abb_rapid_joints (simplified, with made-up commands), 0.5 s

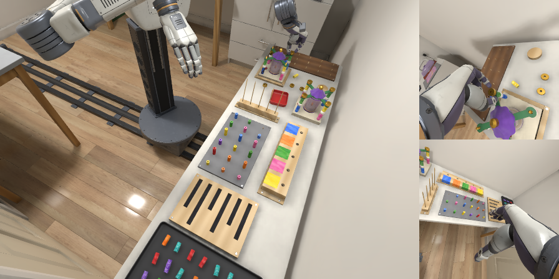R joints 91 46 -69 123 -114 97 -110, 504 -149 1088, 0 0 -100, 100 0 0, 96, tips 15 -12 123, 21 106 124, 4 106 125, -13 107 122, -28 104 102. L joints 97 65 -108 108 57 -96 120, 513 424 919, -1 0 -100, -25 -97 0, 14, tips 16 -27 125, 15 -68 125, 7 -44 65, -10 -43 57, -22 -42 51. Torso joints 671. Base. Camera 1014 -471 1517, -44 38 -81, 61 79 4
T_ROB_R: MoveAbsJ [90.6,46.2,-68.9,122.5,-114.1,97.3,-109.8], v10, fine, tool0;
T_ROB_R: g_MoveTo 96.0;
T_ROB_R: Set_thumb [14.9,-12.0,123.1];
T_ROB_R: Set_index [21.1,105.6,124.2];
T_ROB_R: Set_middle [3.9,106.3,125.3];
T_ROB_R: Set_ring [-12.5,106.7,121.6];
T_ROB_R: Set_little [-28.1,104.4,102.2];
T_ROB_L: MoveAbsJ [96.8,65.0,-108.5,108.2,57.0,-96.0,120.1], v10, fine, tool0;
T_ROB_L: g_MoveTo 14.5;
T_ROB_L: Set_thumb [15.5,-26.6,124.9];
T_ROB_L: Set_index [15.2,-67.8,125.4];
T_ROB_L: Set_middle [6.6,-44.3,65.2];
T_ROB_L: Set_ring [-10.0,-42.7,56.6];
T_ROB_L: Set_little [-22.1,-41.7,51.4];
Set_torso [671.5];
Set_base [0.0,0.0,0.0];

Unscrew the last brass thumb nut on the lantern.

T_ROB_R: MoveAbsJ [90.6,46.1,-68.9,122.4,-114.1,97.3,-109.9], v10, fine, tool0;
T_ROB_L: MoveAbsJ [96.9,83.1,-107.3,114.5,55.4,-56.8,58.1], v150, fine, tool0;
T_ROB_L: g_MoveTo 14.0;
T_ROB_L: Set_thumb [15.7,-26.3,124.9];
T_ROB_L: Set_index [15.1,-67.4,125.4];
T_ROB_L: Set_middle [6.7,-42.7,72.6];
T_ROB_L: Set_ring [-10.0,-39.4,64.1];
T_ROB_L: Set_little [-21.4,-39.3,58.8];
Set_base [-0.2,-0.1,0.0];
